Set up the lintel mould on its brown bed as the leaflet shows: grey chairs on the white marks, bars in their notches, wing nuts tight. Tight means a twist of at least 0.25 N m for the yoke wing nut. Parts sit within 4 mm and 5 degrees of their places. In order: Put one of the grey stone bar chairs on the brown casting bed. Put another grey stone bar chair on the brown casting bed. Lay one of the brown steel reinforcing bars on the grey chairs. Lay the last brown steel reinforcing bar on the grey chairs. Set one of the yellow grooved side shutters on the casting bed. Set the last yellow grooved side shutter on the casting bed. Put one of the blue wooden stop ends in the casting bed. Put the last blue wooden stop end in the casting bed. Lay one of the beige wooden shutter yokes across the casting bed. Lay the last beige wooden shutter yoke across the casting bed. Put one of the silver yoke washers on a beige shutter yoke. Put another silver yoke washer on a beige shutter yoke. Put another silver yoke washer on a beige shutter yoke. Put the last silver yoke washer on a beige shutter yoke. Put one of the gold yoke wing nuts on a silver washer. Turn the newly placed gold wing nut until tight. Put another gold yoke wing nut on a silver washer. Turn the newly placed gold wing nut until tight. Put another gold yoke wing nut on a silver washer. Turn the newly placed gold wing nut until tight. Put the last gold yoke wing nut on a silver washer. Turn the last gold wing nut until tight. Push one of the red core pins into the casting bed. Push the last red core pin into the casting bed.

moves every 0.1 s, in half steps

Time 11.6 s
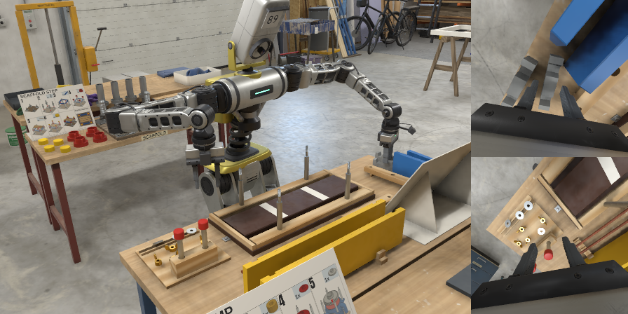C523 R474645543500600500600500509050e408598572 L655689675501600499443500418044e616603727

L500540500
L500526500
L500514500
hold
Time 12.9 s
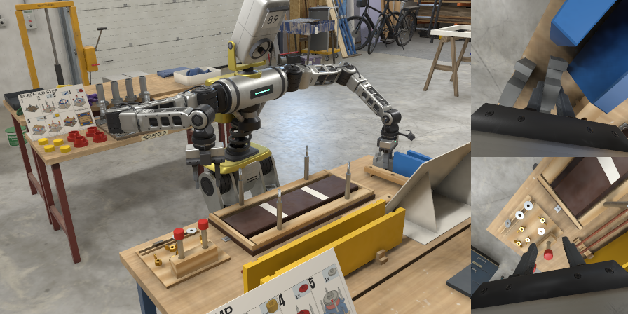C523 R474645543500600500600500509050e408598572 L655695675501600499443500418024e616604725

L500422500
L500402500
L500388500
L490396494
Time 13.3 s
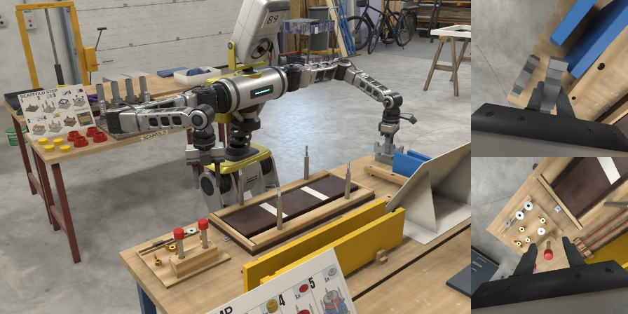C523 R474645543500600500600500509050e408598572 L655675675501600499443500418024e613600731

L476420484502502502500
L454454467502504502500
L429486445500506500500
L411506431500506500500
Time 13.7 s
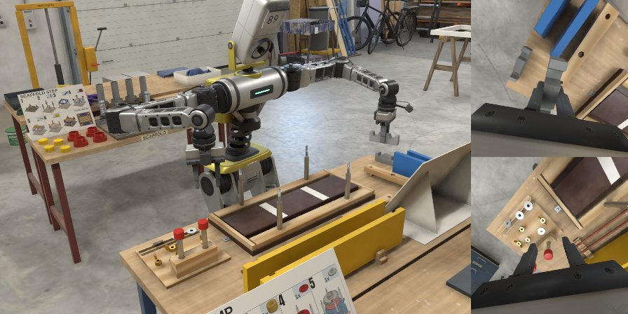C523 R474645543500600500600500509050e408598572 L645664668501600500441500419024e612599732

L401514427500508500500
L397516425498508500500e527502462
L395518423498508502500e533500448
L397516423500508502500e537504430
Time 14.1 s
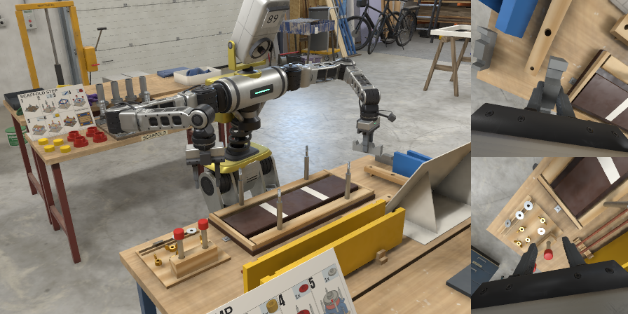C523 R474644543500600500600500509050e408598572 L626668655501600499437500422024e618600724

L397518423500508500500e537514418
L397518425500508500500e535518406
L397516425500508500500e531518394
L397516423500508502500
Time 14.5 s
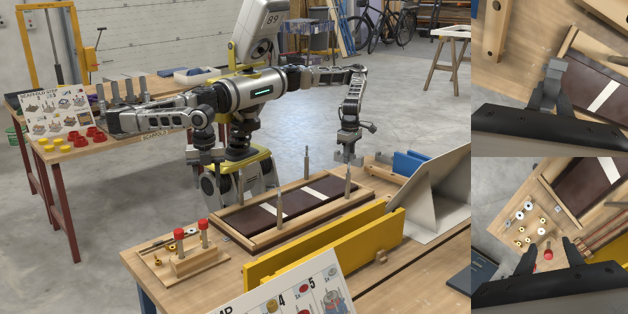C523 R474645543500600500600500509050e408599572 L601672636501600500432501427024e625604703

L395516423498508502500
L397516423498508500500
L397516423500508500500
L397516423500508500500e470526366
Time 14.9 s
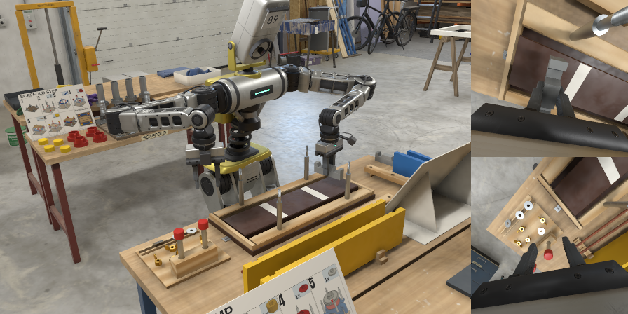C523 R474645543500600499600500509050e408599572 L581675622501600499428500430024e624610674

L397516423498510500500e456520371
L397516425498510500500
L397516425500508500500
L397516423500508500500
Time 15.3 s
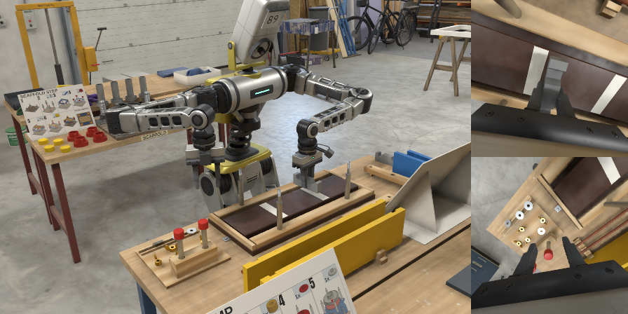C523 R474645543500600500600500509050e408598572 L556680604501600500423501436024e612615647

L397516423498508502500
L399514425498508502500
L405514429498508500500
L423512441498506500500
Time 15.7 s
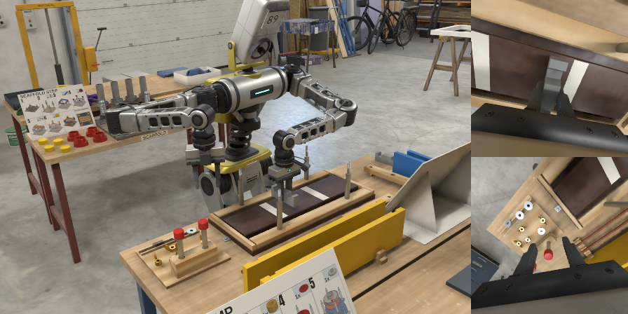C523 R474645543500600500600500509050e408598572 L534683588501600500420500440024e592620629

L445508459498504500500
L470504476
L490500490500502500500
L500500496
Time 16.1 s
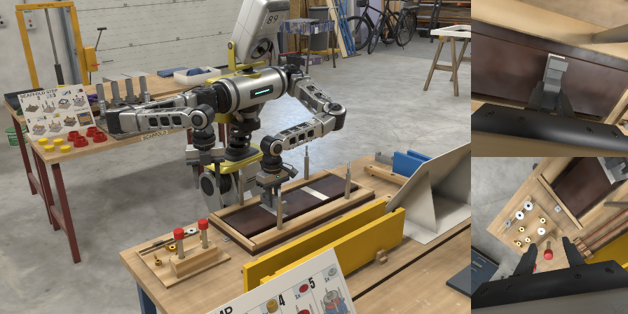C523 R474645543500600500600500509050e408598572 L526685582501600499419500442024e584621624

hold
hold
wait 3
L498506502
L498514504498500502500
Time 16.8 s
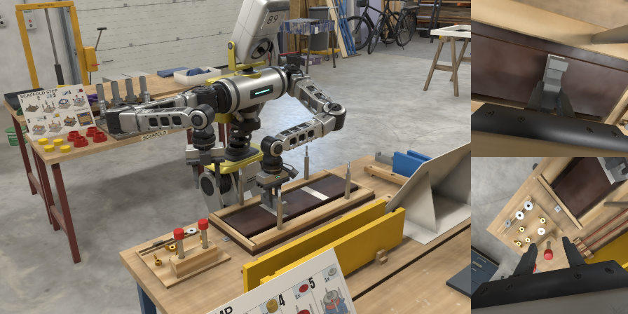C523 R474645543500600500600500509050e408598572 L526685582501600499418500442024e583621624

L498518504
L500514502
L498508500
hold
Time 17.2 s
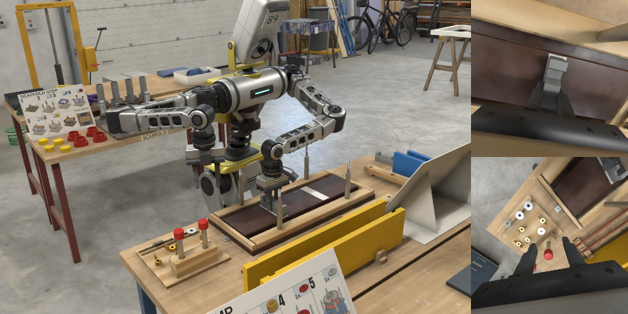C523 R474645543500600500600500509050e408598572 L526688583500600499418499442024e584622625

hold
L500500500
L500502500500500500514
hold
hold
